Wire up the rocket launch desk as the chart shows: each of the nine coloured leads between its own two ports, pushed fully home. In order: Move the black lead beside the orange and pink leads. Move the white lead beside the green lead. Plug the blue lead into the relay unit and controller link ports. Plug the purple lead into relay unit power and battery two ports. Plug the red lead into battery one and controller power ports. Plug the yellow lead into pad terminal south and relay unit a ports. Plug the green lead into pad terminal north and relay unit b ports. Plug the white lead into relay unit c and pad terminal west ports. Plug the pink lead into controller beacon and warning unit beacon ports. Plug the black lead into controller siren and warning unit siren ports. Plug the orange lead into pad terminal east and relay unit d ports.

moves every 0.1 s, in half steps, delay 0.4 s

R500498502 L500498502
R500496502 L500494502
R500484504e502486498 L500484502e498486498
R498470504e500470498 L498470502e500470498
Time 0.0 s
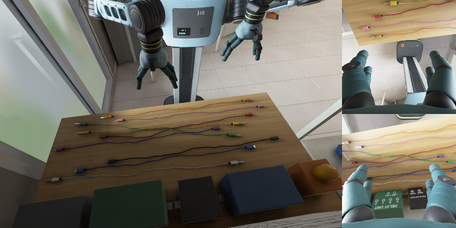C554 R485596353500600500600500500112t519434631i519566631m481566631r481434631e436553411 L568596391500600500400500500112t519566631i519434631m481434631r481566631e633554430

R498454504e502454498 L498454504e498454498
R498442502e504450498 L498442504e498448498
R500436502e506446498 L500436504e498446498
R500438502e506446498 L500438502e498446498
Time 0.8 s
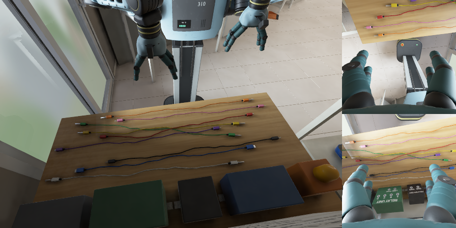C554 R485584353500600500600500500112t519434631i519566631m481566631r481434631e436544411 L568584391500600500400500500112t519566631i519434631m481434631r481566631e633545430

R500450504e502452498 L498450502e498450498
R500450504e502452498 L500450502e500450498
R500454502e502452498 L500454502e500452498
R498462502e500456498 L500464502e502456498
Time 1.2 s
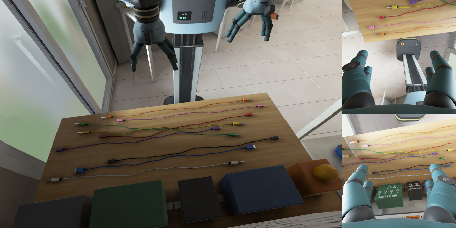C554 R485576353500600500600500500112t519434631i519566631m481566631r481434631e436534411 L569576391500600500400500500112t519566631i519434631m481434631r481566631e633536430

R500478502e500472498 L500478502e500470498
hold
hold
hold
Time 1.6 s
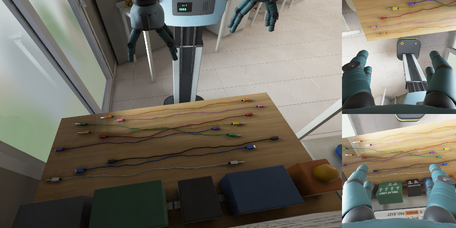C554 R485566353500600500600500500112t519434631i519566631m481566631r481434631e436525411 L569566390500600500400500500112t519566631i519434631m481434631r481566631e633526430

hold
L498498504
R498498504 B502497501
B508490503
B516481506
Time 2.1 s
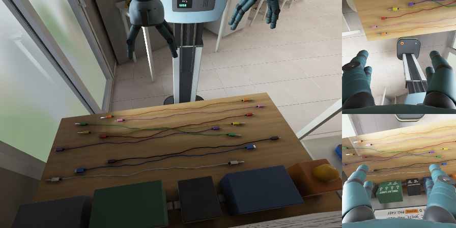C554 R485565353500600500600500500112t519434631i519566631m481566631r481434631e436522411 L569565390500600500400500500112t519566631i519434631m481434631r481566631e633523430

B523473508
B529466510
B535459512
B539454514
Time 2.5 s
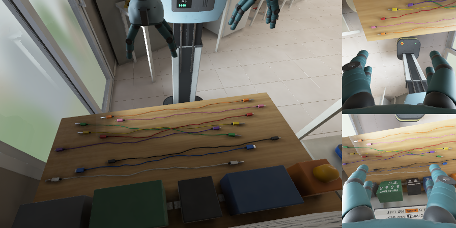C554 R484564352499600500600501501112t519434631i519566631m481566631r481434631e434522409 L567565390500600500400500499112t519566631i519434631m481434631r481566631e631523429

B541452515
B542451515
B542451515
B541452515
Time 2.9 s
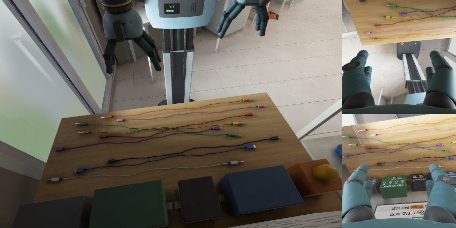C554 R471565335500600500600500504112t519434631i519566631m481566631r481434631e422522394 L553565376500600500400500496112t519566631i519434631m481434631r481566631e618522419

B538455514
B533460512
B528467510
B521475507
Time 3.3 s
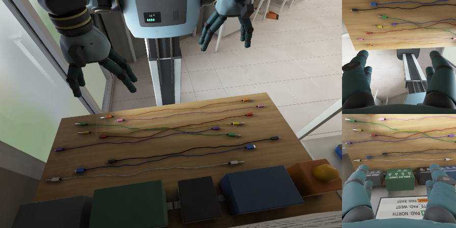C554 R459565317500600500600500508112t519434631i519566631m481566631r481434631e405522371 L539565361500600500400500492112t519566631i519434631m481434631r481566631e600523406

B514483505
B507492503
hold
hold
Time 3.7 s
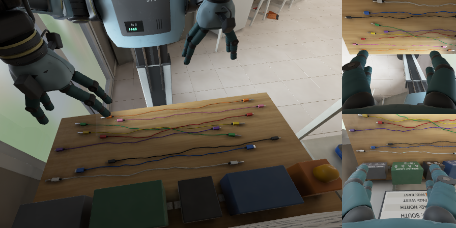C554 R446565298500600500599500512112t519434631i519566631m481566631r481434631e392521352 L524565345501600500401501488112t519566631i519434631m481434631r481566631e586523394

hold
hold
hold
hold
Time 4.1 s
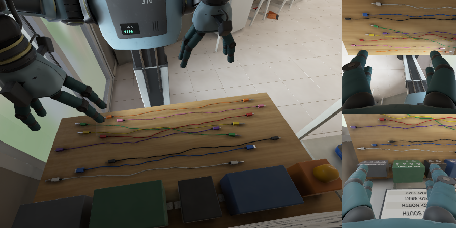C554 R444565295500600500599500513112t519434631i519566631m481566631r481434631e389521347 L523565343500600500401500487112t519566631i519434631m481434631r481566631e582523391

hold
hold
hold
hold
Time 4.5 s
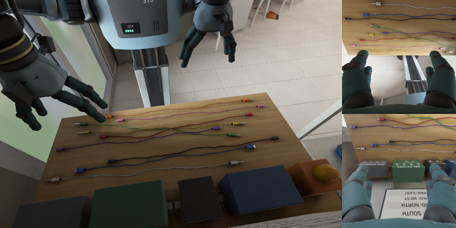C554 R445565295500600500599500513112t519434631i519566631m481566631r481434631e389522347 L523565343500600500401500487112t519566631i519434631m481434631r481566631e582523390

hold
L498500502
L492502505502498504500
L477506510505496516500
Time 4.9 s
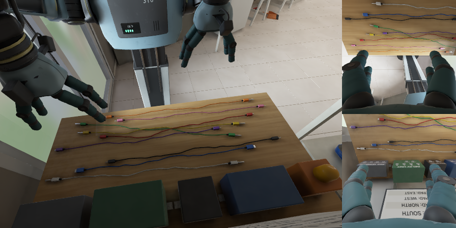C554 R445564296500600500599500513112t519434631i519566631m481566631r481434631e389521347 L523565343500600500401500487112t519566631i519434631m481434631r481566631e582523390

L455512517512492531500
L432514525519486548500e510520501
L410508529527478564500e514528503
L393492530536468579500e519536507
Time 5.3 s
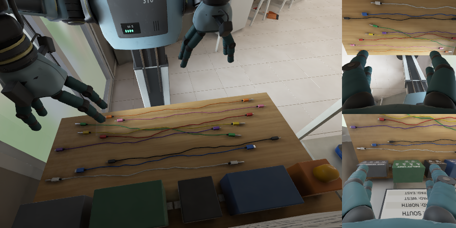C554 R445565295500600500599500513112t519434631i519566631m481566631r481434631e389522347 L522565344499600501401499486112t519566631i519434631m481434631r481566631e582523390

L384468523547454594500e523546510
L385440507561438603500e525550514
L399412476574424610500e527556518
L433396435588408613500e528558528
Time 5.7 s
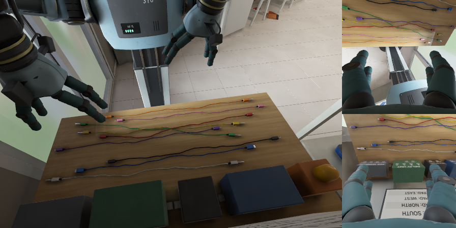C554 R445565295500600500599500513112t519434631i519566631m481566631r481434631e389522347 L509567348468594512408471475112t519566631i519434631m481434631r481566631e584526390

L478398388604394610500
L536430344620382605500
L594486316637376600500
L646566314650372591500
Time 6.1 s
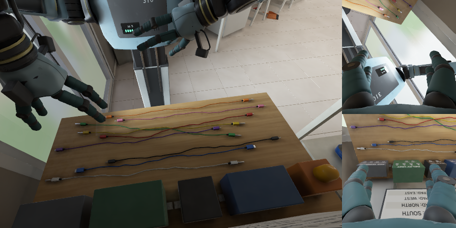C554 R445565295500600500599500513112t519434631i519566631m481566631r481434631e389521347 L487555348415550516455446429112t519566631i519434631m481434631r481566631e588534392

L682650347660372580500
L692712402664376566500e516534555
L679730465655386550500e509526541
L651714515640400531500e504518526
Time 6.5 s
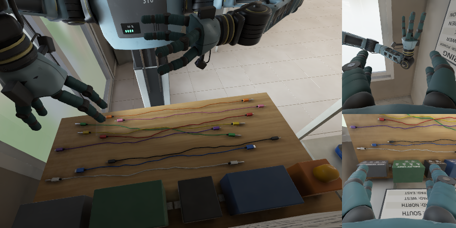C554 R445565295500600500599500513112t519434631i519566631m481566631r481434631e389522347 L491542323404499470530500404112t519566631i519434631m481434631r481566631e593545399

Re502502498 L625674549621416513500e501512508
L601632572608428502500e498506496
L582600588599440495500e497504490
L565574601591448493500e497504486
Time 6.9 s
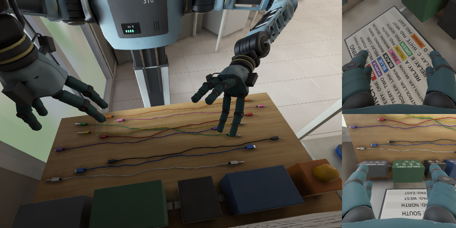C554 R445565295500600500599500513112t519434631i519566631m481566631r481434631e389522347 L525574300448525418556582490112t519566631i519434631m481434631r481566631e595552408

L552554608583458492500e497504486
L540534607575466492500e497504486
L531518601565472493500e495504486
L522508588557480492500
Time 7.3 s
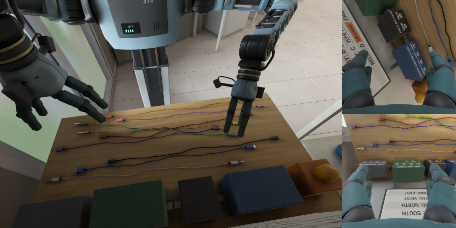C554 R445565295500600500599500513112t519434631i519566631m481566631r481434631e389522347 L547604313484580443534559573112t519566631i519434631m481434631r481566631e596553410

L515502571545484493500
L510498553535490495500
L505496535522494496500
hold
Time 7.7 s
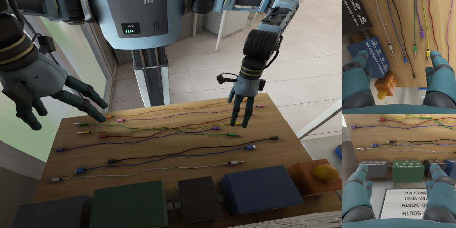C554 R445564295500600500599500513112t519434631i519566631m481566631r481434631e389522347 L555611332496598480518520596112t519566631i519434631m481434631r481566631e596554410

L499498508
hold
hold
hold
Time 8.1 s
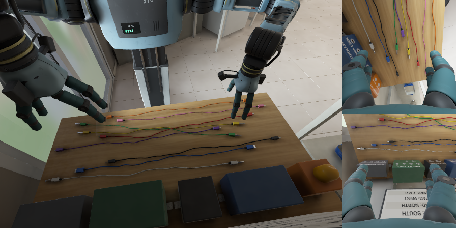C554 R445565295500600500599500513112t519434631i519566631m481566631r481434631e389522347 L557611341500600498513502599112t519566631i519434631m481434631r481566631e595554409

hold
L498498504
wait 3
L498498502
R506502504500498494500
R518506507503496484500
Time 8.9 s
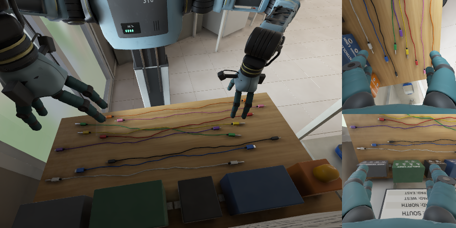C554 R445565295500600500599500513112t519434631i519566631m481566631r481434631e389522347 L557611342500600500512500599112t519566631i519434631m481434631r481566631e595554408

R533510511504492472500e488512499
R551510514507490458500e484514499
R569506517508488444500e478520500
R583494520509490430500e470528500
R591478519508494416500e462536501
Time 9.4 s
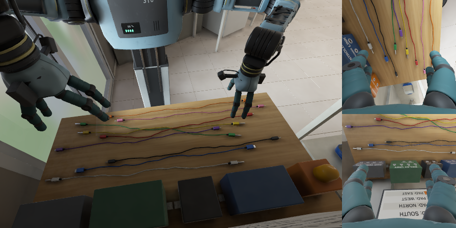C554 R447565296505600501599494515112t519434631i519566631m481566631r481434631e388522347 L557611342500600500512500599112t519566631i519434631m481434631r481566631e595554408

R597456519511500405500e458542503
R599440523516502397500e462548501
R596430527524504395500e470554498
R585426522530510398500e476556496 L498498502
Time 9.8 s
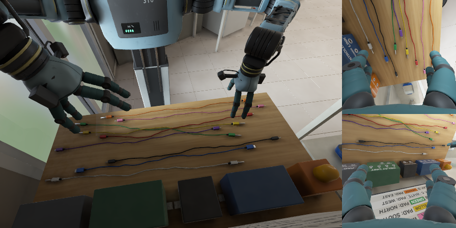C554 R461566299539592508590460520112t519434631i519566631m481566631r481434631e385525347 L557611342500600500512500599112t519566631i519434631m481434631r481566631e595554408

R566426503535520402500e480562495
R544434475541534409500e482562497
R520452445546548421500e482566499
R498486422555560436500e482564503
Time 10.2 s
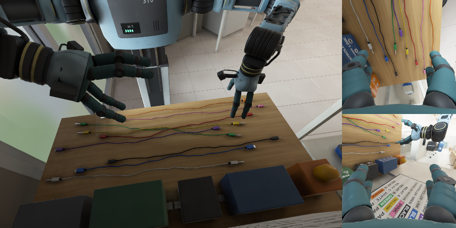C554 R481555303584552515550414512112t519434631i519566631m481566631r481434631e378533347 L557611342500600500512500599112t519566631i519434631m481434631r481566631e595554408

R479522410566566455500e479564506
R468546417578562470500e479556508
R463554437588552480500e479544512
R463570461593542491500e477534514
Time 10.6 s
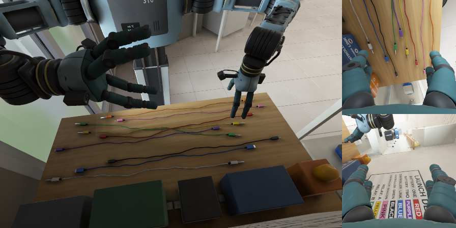C554 R489543297600499500499401483112t519434631i519566631m481566631r481434631e375543346 L557611342500600500512500599112t519566631i519434631m481434631r481566631e595554408

R453604486593536513500e472526522
R438646519591526541500e466522528
R425668569588508561500e457518537
R415666612579488570500e455510541
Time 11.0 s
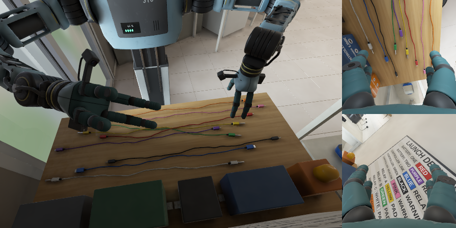C554 R484550282592491461469423445112t519434631i519566631m481566631r481434631e371552348 L557611342500600500512500599112t519566631i519434631m481434631r481566631e595554408

R393646622558476577500e457502543
R360628602534470587500e459500545
R330610572515468591500
R315590554511470589500
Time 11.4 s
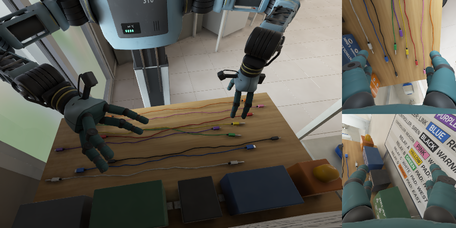C554 R472577287581537455473455415112t519434631i519566631m481566631r481434631e365556353 L557611342500600500512500599112t519566631i519434631m481434631r481566631e595554408

R320568551512474583500
R334548550515476573500
R352532549515480563500
R374518545516484553500
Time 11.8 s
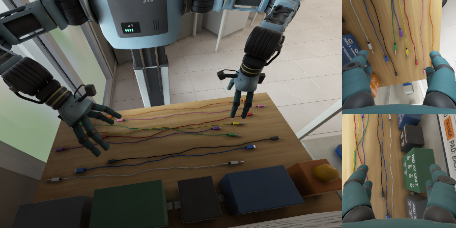C554 R446601305555580479508469405112t519434631i519566631m481566631r481434631e356557363 L557610342500600500512500599112t519566631i519434631m481434631r481566631e595553408

R399508539515488543500
R424502528512492533500
R450500518508494523500
R473500510
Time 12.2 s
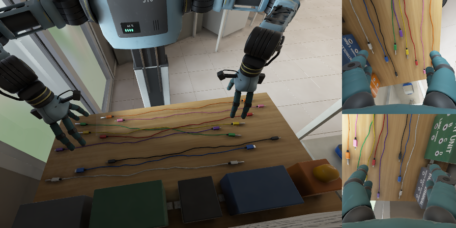C554 R417610315519598492532486406112t519434631i519566631m481566631r481434631e351555371 L557611342500600500512500599112t519566631i519434631m481434631r481566631e595553408

R490500503502500506500
hold
hold
hold
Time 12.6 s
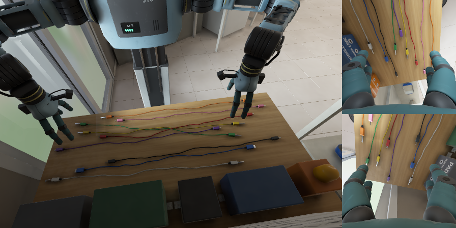C554 R404611320502600500539499408112t519434631i519566631m481566631r481434631e349554375 L557611342500600500512500599112t519566631i519434631m481434631r481566631e595553408

R502502500t500501500i500499500m500499500r500501500 L504502502t500499500i500501500m500501500r500499500
R514514497500502500500t500512500i500488500m500488500r500512500 L522516498500498500500t500488500i500512500m500512500r500488500
R529534490500504500500 L549536492500494500500
R550558480500510500500t500511500i500489500m500489500r500511500 L579560484500490502500t500489500i500511500m500511500r500489500
R568576473498516500500t500511499i500490499m500490499r500510499 L604578480500486500500t500489499i500511499m500511499r500490499
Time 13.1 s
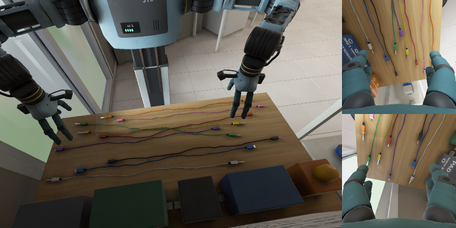C554 R403611320500600500539500408112t519434631i519566631m481566631r481434631e349554374 L557611342500600500512500599112t519566631i519434631m481434631r481566631e595553408

R578588470498520500500t500511500i500489500m500489500r500511500 L618588477498482500500t500489500i500511500m500511500r500489500
R581594468498522500500t500511500i500489500m500489500r500511500 L622590475498480500500t500489500i500511500m500511500r500489500
R580598470498522500500t500512500i500488500m500488500r500512500 L622590475498478500500t500488500i500512500m500512500r500488500
R578598470498522500500t500512500i500489500m500489500r500511500 L622590475498480498500t500488500i500512500m500512500r500489500
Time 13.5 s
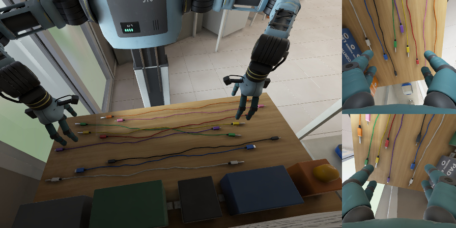C554 R407616318500600501536501407093t519446631i519555631m481555631r481445631e351556370 L564616340500600500509500600093t519554631i519445631m481445631r481555631e595554410

R572592471496518500500t500512500i500489500m500489500r500511500 L616588477498482498500t500488500i500512500m500512500r500489500
R564584475496514498500t500507500i500488500m500488500r500512500 L606584480498486498500t500493500i500512500m500512500r500488500
R547568483496508498500t500505500i500494500m500494500r500506500 L581574486496490496500t500495500i500505500m500505500r500494500
R531550490t500504500i500495500m500495500r500505500 L555558492t500496500i500505500m500505500r500495500
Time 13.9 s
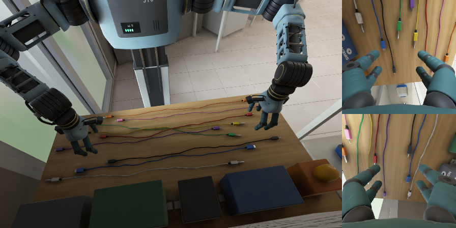C554 R422633312499600501524501403068t519459631i519543631m481543631r481457631e362563357 L586633335498600501497499600068t519541631i519457631m481457631r481543631e595557408

R514528495t500503499i500496499m500496499r500504499 L526534496i500504499m500504499r500496499
R504512500498502500500t500509498i500485497m500485497r500515497 L508512499498500498500t500491498i500514497m500514497r500486497
R500502502t500503499i500495499m500495499r500505499 Lt500497499i500505499m500505499r500495499
Rt500499500i500501500m500501500r500500501 Lt500501500i500499500m500499500r500500501
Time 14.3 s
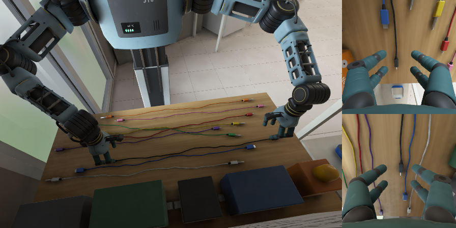C554 R434649307499600501515501401045t519470631i519531631m481531631r481469631e374572350 L605648331498600501488499599044t519530631i519470631m481469631r481531631e592563400

Rt500496501i500505501m500505501r500495501 Li500495501m500495501r500505501
hold
Lr500502500
hold
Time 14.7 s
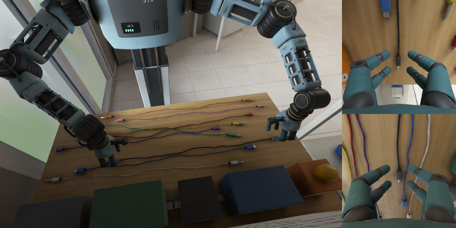C554 R436653306499600500514500401029t519477630i519522630m481522630r481478630e377574349 L609653330499600500487500599029t519523630i519478630m481478630r481522630e591566398

R496498502 L496496500
hold
hold
L498498502
hold
